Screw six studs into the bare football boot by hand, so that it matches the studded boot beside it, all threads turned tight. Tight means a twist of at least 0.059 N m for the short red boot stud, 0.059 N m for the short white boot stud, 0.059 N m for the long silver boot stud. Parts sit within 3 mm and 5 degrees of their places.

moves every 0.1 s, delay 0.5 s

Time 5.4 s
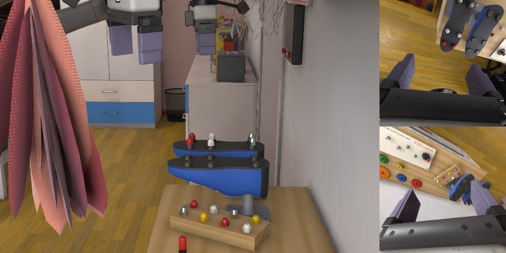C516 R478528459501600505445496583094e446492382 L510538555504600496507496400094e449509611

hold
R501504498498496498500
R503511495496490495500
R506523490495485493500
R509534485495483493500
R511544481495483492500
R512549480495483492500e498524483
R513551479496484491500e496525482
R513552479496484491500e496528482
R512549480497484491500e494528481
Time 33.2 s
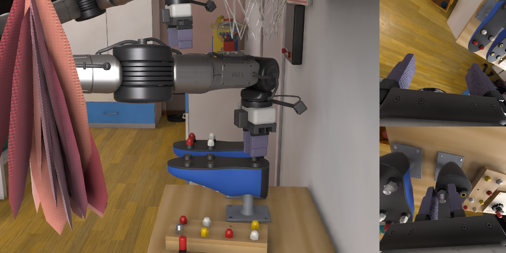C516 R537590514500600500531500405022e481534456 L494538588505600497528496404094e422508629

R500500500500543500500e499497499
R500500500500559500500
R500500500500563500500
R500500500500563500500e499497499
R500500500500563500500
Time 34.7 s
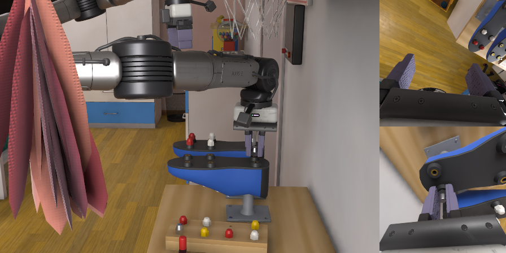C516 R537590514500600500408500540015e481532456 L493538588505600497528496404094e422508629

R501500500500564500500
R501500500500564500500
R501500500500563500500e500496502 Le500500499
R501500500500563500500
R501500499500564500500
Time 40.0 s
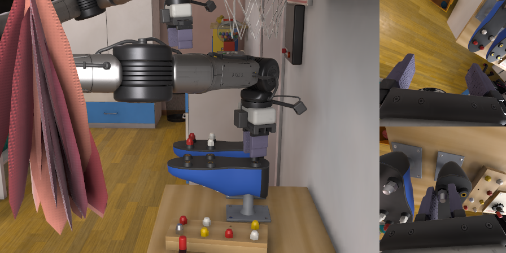C516 R537591514500600500531500405020e481534456 L494538588505600497528496404094e422508630

R500500500500553500500e500497500
R500500500500562500500
R500500500500563500500
R500500500500563500500
R500500500500563500500e500496500
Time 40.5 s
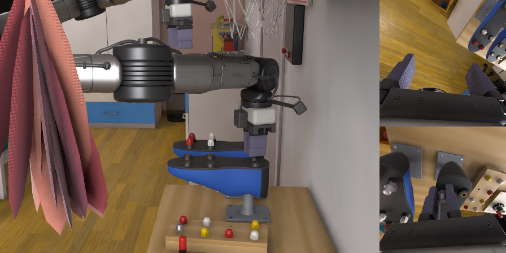C516 R537591515500600500527500404015e481534456 L494538588505600497528496404094e422508630

R500500500500564500500
R500500500500564500500
R501500500500563500500e500499501
R501500500500564500500
R501500500500564500500
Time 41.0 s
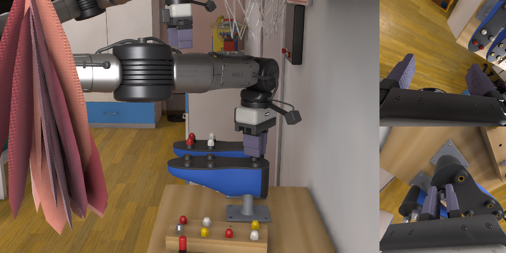C516 R537591514500600500432500427015e481534456 L494538588505600497528496404094e422508629

R501500500500563500500e500496501
R501500500500563500500
R501500500500564500500
R501500500500563500500e500498501
R501500500500563500500
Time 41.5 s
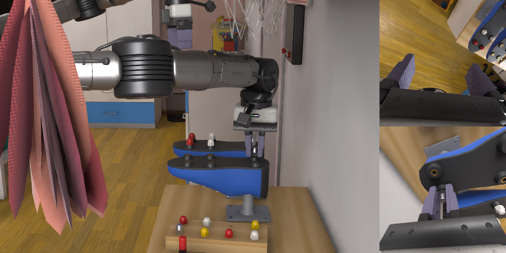C516 R537591514500600500408500540015e481533456 L493538588505600497528496404094e422508629

R501500500500563500500
R501500500500563500500e500497502 Le499500500
R501500500500563500500
R501500499500564500500
R501500499500564500500e500497502
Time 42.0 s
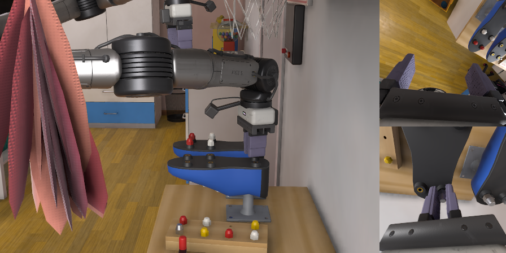C516 R537591515500600500496500600015e481531457 L493538588505600497528496404094e422508630

R501500499500561500500
R501500499500554500500
R501500499500542500500e500497502
R501500499500523500500
R501500499500508500500
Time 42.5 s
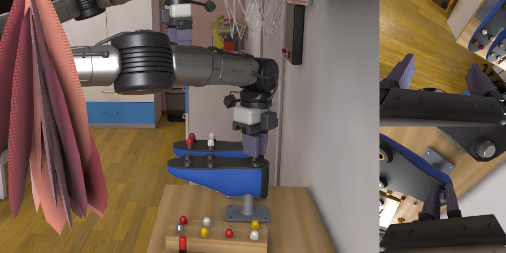C516 R537591515500600500588500548015e481530457 L493538588505600497528496404094e421508629

hold
hold
R501500499500500500510
R501500499500500500508
hold
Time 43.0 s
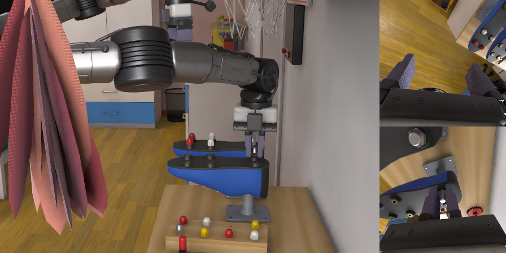C516 R537591515500600500598500479015e480529458 L493538588505600497528496404094e422508629

hold
R500500500
hold
R499500501500493500500
R500500500500477500500
R500500500500459500500
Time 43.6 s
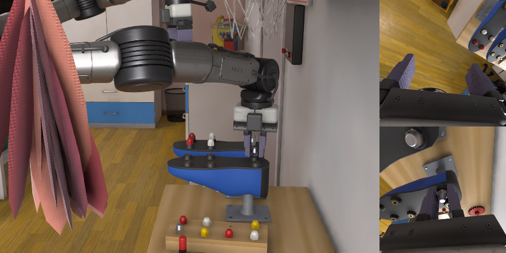C516 R537591514500600500598500478023e480529458 L494538588505600497528496404094e422508629

R500500500500446500500
R500500500500440500500e500502499
R500500500500438500500 Le501503500
R500500500500437500500
R500501500500436500500e501503500
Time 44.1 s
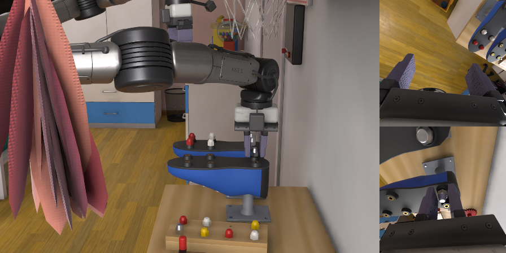C516 R537591514500600500600500508023e480530457 L494538588505600497528496404094e421508629

R500500500500436500500
R500500500500437500500
R500500500500437500500e501501499
R500500500500436500500
R500500500500436500500
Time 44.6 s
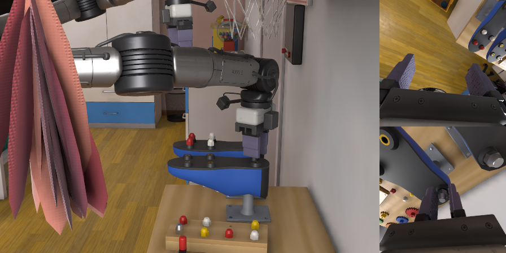C516 R537591514500600500539500592023e481531457 L493538588505600497528496404094e422508629

R500500500500436500500e501501501
R500500500500437500500
R500500500500437500500
R500500500500437500500
R500500500500437500500e500500501
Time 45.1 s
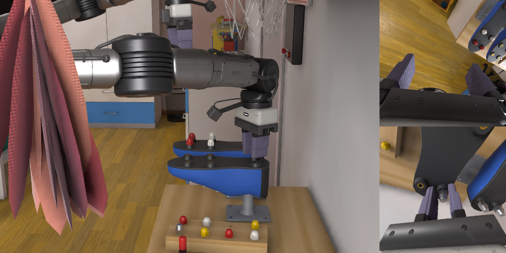C516 R537591514500600500434500575023e481533456 L493538588505600497528496404094e422508629

R500500500500436499500
R500500500500436499500
R500500500500437500500
R500500500500437500500e501500502
R500500500500437500500
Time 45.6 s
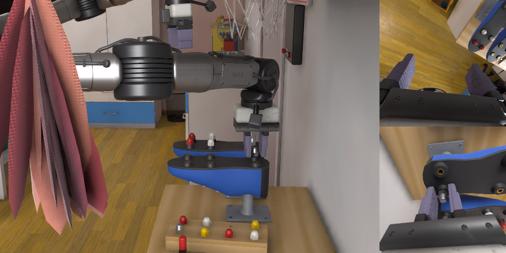C516 R537591514500600500403500474023e481534456 L493538588505600497528496404094e422508629

R500500500500436500500
R500500500500445500500
R500500500500469500500
hold
R500500500500499500500
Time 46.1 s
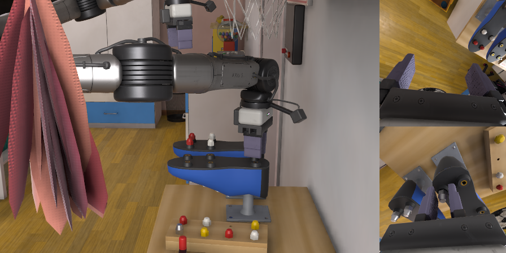C516 R537591515500600500481500402023e481534456 L493538588505600497528496404094e422509629

hold
R500500500500500500488
hold
hold
hold
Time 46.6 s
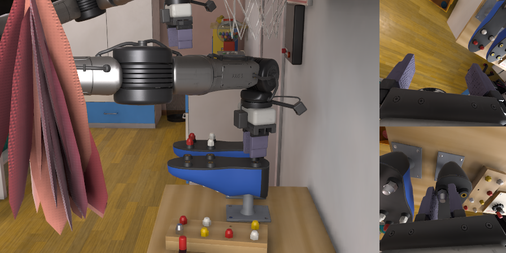C516 R537591514500600500531500405023e481535456 L494538588505600497528496404094e422508629

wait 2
R500500500500509500500e500495501
R500500500500532500500
R500500500500553500500
R500500500500562500500
R500500500500563500500e500497500
R500500500500563500500
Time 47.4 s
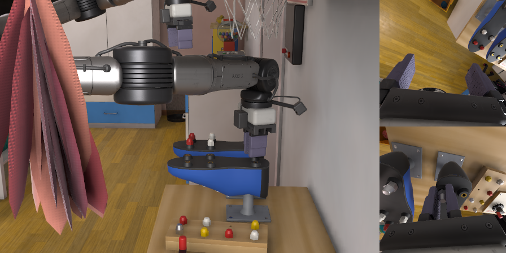C516 R537591515500600500530500405015e481535456 L494538588505600497528496404094e422508629

R500500500500564500500
R500500500500564500500e500498500
R500500500500563500500
R501500500500563500500
R501500500500564500500e500497502
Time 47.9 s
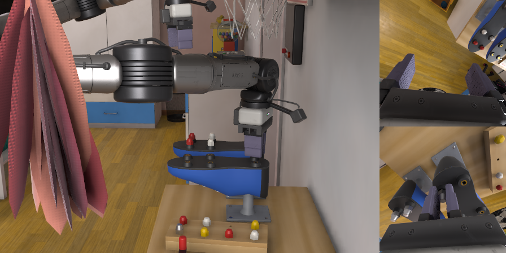C516 R537591514500600500440500420014e481533456 L494538588505600497528496404094e422508630

R501500500500564500500
R501500500500563500500
R501500500500564500500
R501500500500564500500e500496501
R501500500500564500500
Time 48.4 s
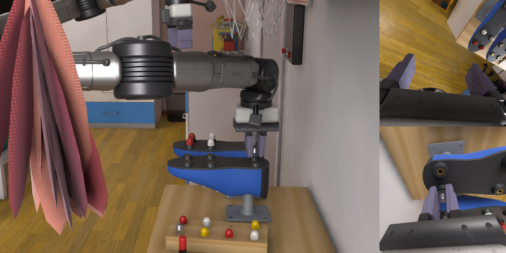C516 R537591514500600500402500518014e481533456 L493538588505600497528496404094e422508630

R501500500500563500500
R501500500500563500500e500498501
R501500500500563500500
R501500500500563500500
R501500500500564500500e500496501 Le499500500
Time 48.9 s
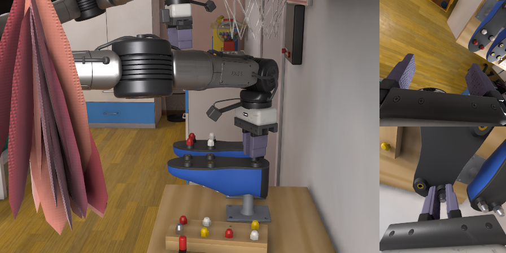C516 R537591514500600500474500597014e481531457 L493538588505600497528496404094e422508629

R501500499500564500500
R501500499500561500500
R501500499500554500500
R501500499500542500500e500496501 Le500500500
R501500499500523500500
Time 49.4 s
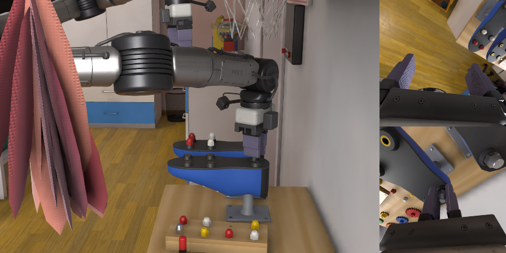C516 R537591515500600500575500566014e481531457 L493538588505600497528496404094e422508630

hold
hold
R501500499500499500510
R501500499500499500508
hold
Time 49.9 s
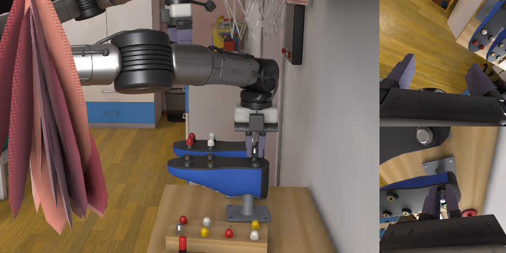C516 R537591515500600500598500481014e480529458 L493538588505600497528496404094e422508629

hold
hold
R500500500
R499500501500499500500
R499500501500486500500
R500500500500468500500
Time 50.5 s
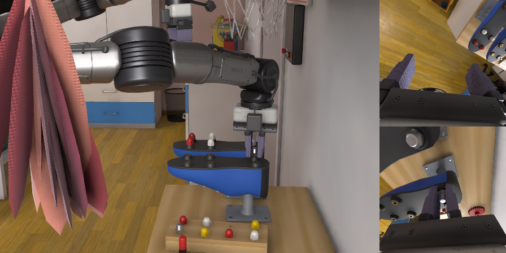C516 R537591514500600500598500479021e480529458 L493538588505600497528496404094e422508629

R500500499500452500500
R500500500500442500500e500502500
R500500500500438500500
R500500501500437500500
R500500500500437500500e500502499
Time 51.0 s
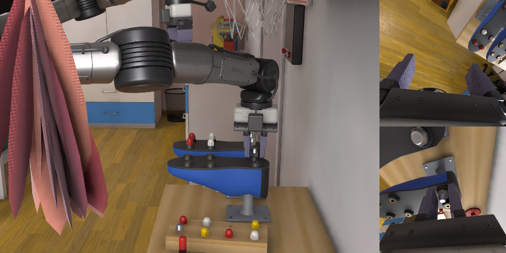C516 R537591515500600500600500491022e480529458 L494538588505600497528496404094e422508629

R500501500500436500500
R500500500500436500500
R500500500500437500500e501501500
R500499500500437500500
R500500500500436500500
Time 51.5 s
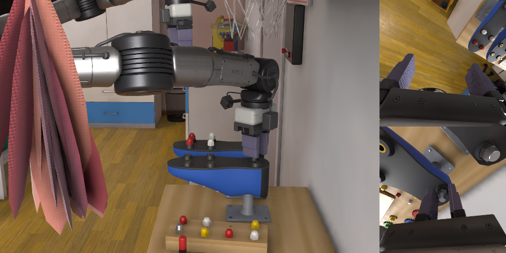C516 R537591514500600500549500587022e481531457 L494538588505600497528496404094e422508629

R500500500500436500500
R500500500500437500500e500500500
R500500500500437500500
R500500500500437500500
R500501500500437500500
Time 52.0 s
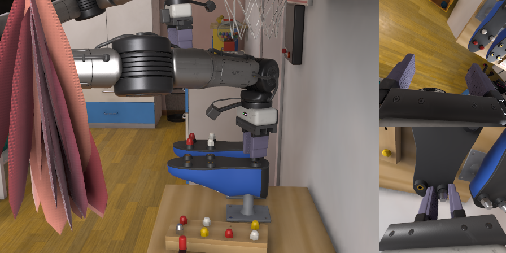C516 R537591514500600500443500582022e481532456 L494538588505600497528496404094e422508629

R500501500500436500500e500500501
R500500500500436500500
R500499500500437499500
R500500500500437500500
R500500500500437500500e500499501
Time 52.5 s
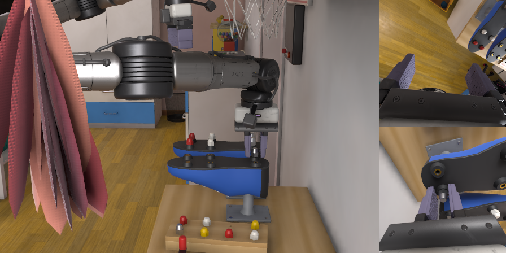C516 R537591514500600500401500485022e481534456 L494538588505600497528496404094e422508629

R500500500500436500500
R500499500500438500500
R500500500500457500500
R500500500500480500500
hold
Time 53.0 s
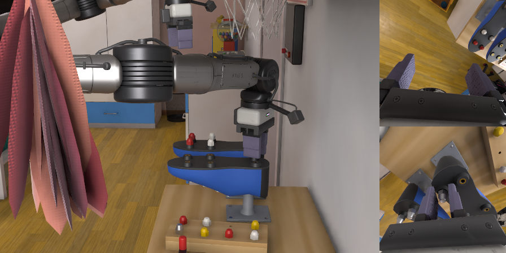C516 R537591514500600500460500408022e481534456 L494538588505600497528496404094e422508629

hold
R500500500500501500488
hold
hold
hold
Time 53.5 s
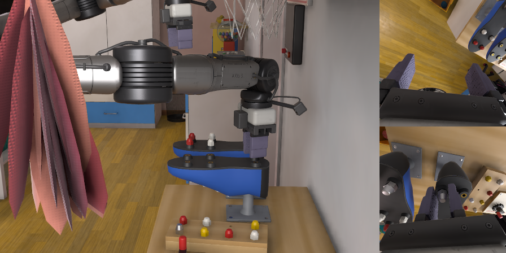C516 R537591514500600500531500405022e481535456 L494538588505600497528496404094e422508629

hold
hold
R500500500500501500500
R500500500500520500500
R500500500500544500500e500498500
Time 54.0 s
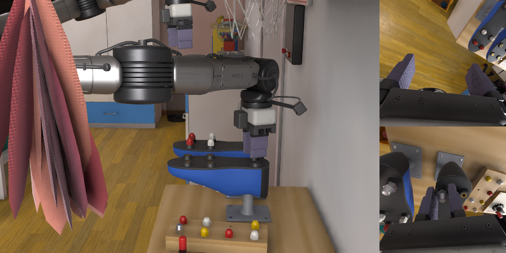C516 R537591514500600500531500405018e481535456 L494538588505600497528496404094e422508629

R500501500500559500500
R500501500500563500500e501496502
R500501500500563500500
R500501500500563500500
R500501500500564500500
R500501500500564500500e501498502
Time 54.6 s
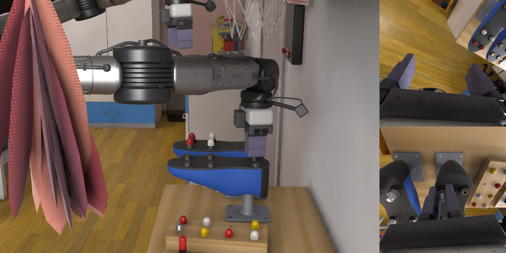C516 R537591515500600500503500400014e481535456 L494538588505600497528496404094e422508629

R501501500500563500500
R501501500500563500500
R501501500500563500500e500499501
R501501500500564500500
R501501500500563500500
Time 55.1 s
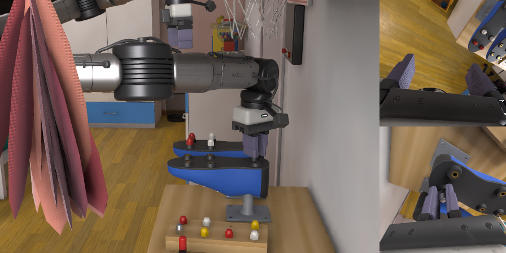C516 R537591514500600500411500454014e481534456 L494538588505600497528496404094e422508629

R501501500500564500500e500497501
R501501500500564500500
R501501500500564500500
R501501500500563500500e500498501
R501501500500563500500
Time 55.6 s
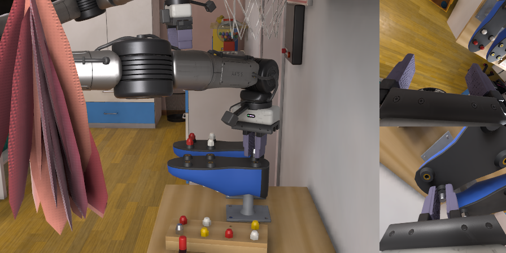C516 R537591514500600500426500567014e481533456 L493538588505600497528496404094e422508629

R501500500500554500500
R501500500500542500500
R501500500500525500500
R500500500500512500500
hold
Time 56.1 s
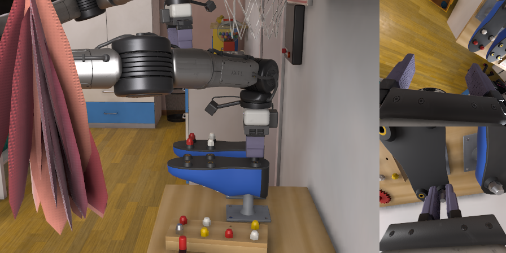C516 R537591515500600500528500596014e481531457 L493538588505600497528496404094e422508629

hold
R500500500500501500510
hold
hold
hold
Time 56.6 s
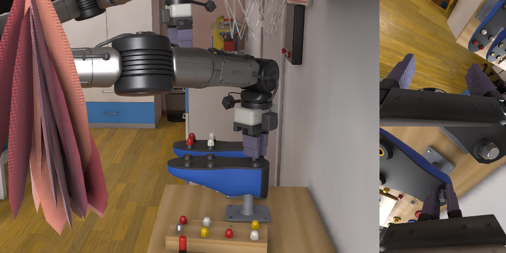C516 R537591514500600500572500570015e481531457 L494538588505600497528496404094e422508629

R500500500500499500500
R500495500500483500500e500495501 Le500500500
R500489500500463500500e500492499
R496482496500450500500e502487490
R491479489500447500500
R483482479500447500500
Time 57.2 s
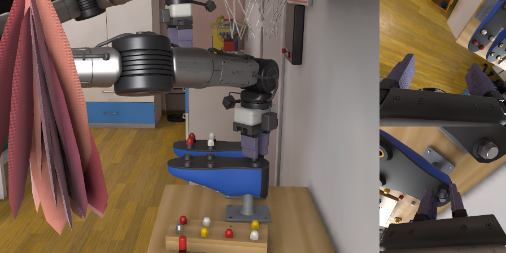C516 R537591514500600500572500569025e481531457 L494538588505600497528496404094e422508629

R476492472500447500500
R472498468500447501500e500491449
R471501468500447501500e497492451
R471502469500447501500e495495454
R472503469500447500500e494498457
